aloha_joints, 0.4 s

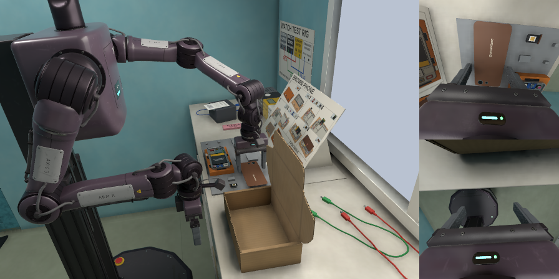R joints -30 0 -2 124 -22 -94 23, 292 -186 753, 0 0 -100, 0 -100 0, 110. L joints 81 5 -108 62 -69 1 56, 530 17 792, 0 0 -100, -100 4 0, 80. Torso joints 729. Base. Camera 276 -855 1395, 11 88 -47, 98 -17 -8
[1.417, 0.089, -1.886, 1.076, -1.206, 0.015, 0.972, 0.73, -0.531, -0.006, -0.034, 2.160, -0.383, -1.633, 0.409, 1.00, 0.729, 0.000, 0.000, 0.000]

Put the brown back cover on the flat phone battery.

[1.406, 0.080, -1.891, 1.059, -1.197, 0.013, 0.966, 0.73, -0.531, -0.006, -0.034, 2.160, -0.383, -1.633, 0.409, 1.00, 0.729, 0.000, 0.000, 0.000]
